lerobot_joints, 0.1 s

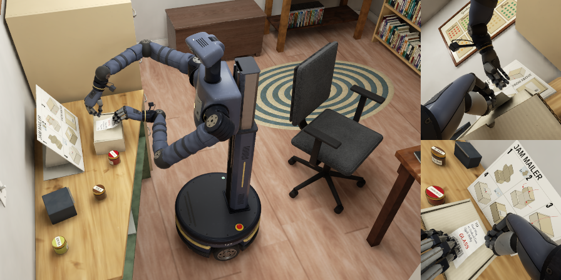R joints 92 47 -89 92 83 -65 17, 599 -197 146, -13 -7 -99, 86 49 -14, 0, tips 15 42 124, 22 51 126, 4 50 125, -13 51 122, -28 53 110. L joints 49 -7 -92 89 -50 -94 87, 519 -171 122, 89 -3 -46, -46 2 -89, 0, tips 14 -42 123, 21 -53 125, 3 -52 124, -12 -48 120, -28 -50 109. Torso joints 611. Base. Camera 412 1488 1513, -17 -70 -69, -98 22 1
{"right_j1.pos": 92.1, "right_j2.pos": 47.1, "right_j3.pos": -89.1, "right_j4.pos": 92.4, "right_j5.pos": 83.4, "right_j6.pos": -64.8, "right_j7.pos": 17.2, "right_grip.pos": 0, "right_thumb_x.pos": 14.6, "right_thumb_y.pos": 41.6, "right_thumb_z.pos": 123.6, "right_index_x.pos": 21.6, "right_index_y.pos": 51.2, "right_index_z.pos": 125.8, "right_middle_x.pos": 3.7, "right_middle_y.pos": 49.8, "right_middle_z.pos": 124.8, "right_ring_x.pos": -12.9, "right_ring_y.pos": 51.2, "right_ring_z.pos": 121.7, "right_little_x.pos": -27.7, "right_little_y.pos": 53.1, "right_little_z.pos": 109.6, "left_j1.pos": 49.4, "left_j2.pos": -7.4, "left_j3.pos": -92.3, "left_j4.pos": 88.6, "left_j5.pos": -50.4, "left_j6.pos": -93.6, "left_j7.pos": 87.2, "left_grip.pos": 0, "left_thumb_x.pos": 14.3, "left_thumb_y.pos": -42.1, "left_thumb_z.pos": 123.4, "left_index_x.pos": 20.5, "left_index_y.pos": -52.7, "left_index_z.pos": 124.9, "left_middle_x.pos": 3.2, "left_middle_y.pos": -52.3, "left_middle_z.pos": 124.3, "left_ring_x.pos": -11.9, "left_ring_y.pos": -47.6, "left_ring_z.pos": 120.4, "left_little_x.pos": -27.7, "left_little_y.pos": -50.4, "left_little_z.pos": 109.2, "t1.pos": 611.2, "forward.pos": 0.0, "left.pos": 0.0, "turn_left.pos": 0.0}

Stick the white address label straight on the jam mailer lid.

{"right_j1.pos": 91.3, "right_j2.pos": 44.4, "right_j3.pos": -90.8, "right_j4.pos": 93.2, "right_j5.pos": 80.8, "right_j6.pos": -62.8, "right_j7.pos": 21.5, "right_grip.pos": 0, "right_thumb_x.pos": 15.4, "right_thumb_y.pos": 44.5, "right_thumb_z.pos": 122.7, "right_index_x.pos": 21.3, "right_index_y.pos": 48.3, "right_index_z.pos": 124.7, "right_middle_x.pos": 3.7, "right_middle_y.pos": 49.6, "right_middle_z.pos": 124.7, "right_ring_x.pos": -12.9, "right_ring_y.pos": 51.2, "right_ring_z.pos": 121.7, "right_little_x.pos": -27.7, "right_little_y.pos": 53.4, "right_little_z.pos": 109.6, "left_j1.pos": 49.4, "left_j2.pos": -7.6, "left_j3.pos": -92.3, "left_j4.pos": 88.7, "left_j5.pos": -50.3, "left_j6.pos": -93.8, "left_j7.pos": 86.8, "left_grip.pos": 0, "left_thumb_x.pos": 15.2, "left_thumb_y.pos": -55.2, "left_thumb_z.pos": 118.3, "left_index_x.pos": 19.9, "left_index_y.pos": -43.8, "left_index_z.pos": 121.2, "left_middle_x.pos": 4.0, "left_middle_y.pos": -46.7, "left_middle_z.pos": 121.2, "left_ring_x.pos": -12.0, "left_ring_y.pos": -48.1, "left_ring_z.pos": 120.8, "left_little_x.pos": -27.6, "left_little_y.pos": -50.8, "left_little_z.pos": 109.2, "t1.pos": 607.9, "forward.pos": 0.0, "left.pos": 0.0, "turn_left.pos": 0.0}
